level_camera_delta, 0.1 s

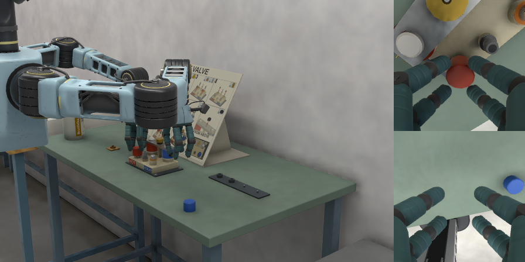R -53 450 1413, -1 100 0, 41 0 -91, 29, tips 18 -23 131, 19 23 131, -19 22 131, -19 -22 131. L -198 514 1673, 0 100 0, -12 0 -99, 17, tips 19 16 131, 19 -17 131, -19 -17 131, -19 16 131. Base. Camera 1354, 0 27 96, 100 1 0

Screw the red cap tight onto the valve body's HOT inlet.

R500500500t500501500i500500500m500500500r500500500 L500502500500493500501t501499500i500500500m500500500r500500500 B500500500
